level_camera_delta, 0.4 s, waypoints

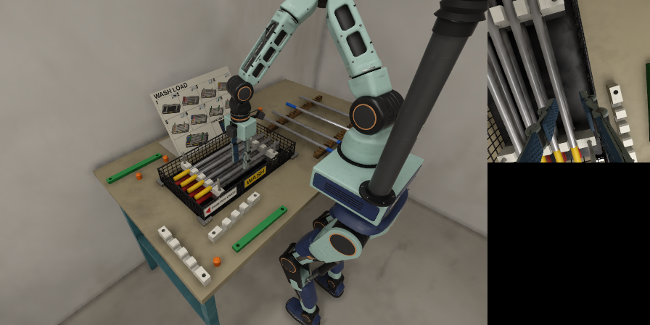R -18 637 753, -1 100 0, 72 1 -69, 41. Base. Camera 752, -1 65 76, 100 1 0

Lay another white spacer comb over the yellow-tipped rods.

R490488386499497499500 B500500500
